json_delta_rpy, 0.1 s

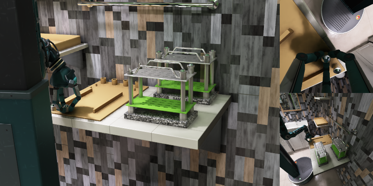R 318 4 23, -1 0 -100, -16 99 0, 13, tips 0 -16 150, 13 7 150, -13 7 150. Base. Camera -945 -521 525, 93 18 -32, 18 -98 -3

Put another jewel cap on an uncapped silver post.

{"arm": {"grip": 0.27}}
